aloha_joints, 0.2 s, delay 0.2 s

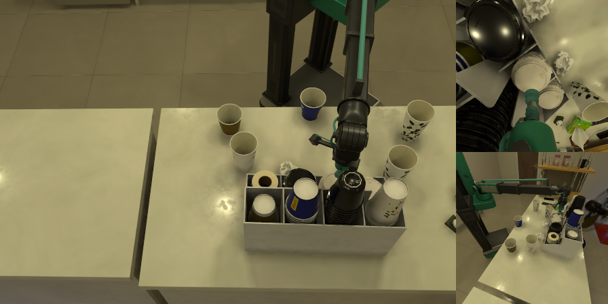R joints 56 99 210 258 0 -99 -80, 569 -779 207, 0 0 -100, -41 91 0, 0. Torso joints 649. Camera 826 -1383 1337, -40 33 -85, 69 72 -5
[0.984, 1.731, 0.210, 0.258, 0.001, -1.732, -1.404, 0.00, 0.649]

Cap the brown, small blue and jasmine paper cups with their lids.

[0.984, 1.678, 0.208, 0.256, 0.001, -1.679, -1.404, 0.00, 0.649]
